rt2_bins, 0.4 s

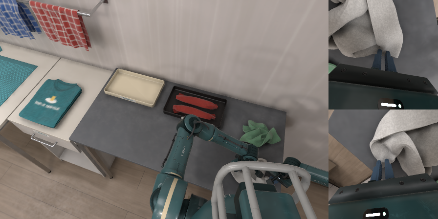R 387 -209 16, 1 -1 -100, 45 89 -1, 10. L 389 -40 21, 1 0 -100, -65 76 -1, 11. Base. Camera -71 167 1122, 52 21 -83, 33 -94 -3

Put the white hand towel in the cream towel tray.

0 130 131 128 129 129 129 248 126 131 128 127 128 128 252 128 128 128
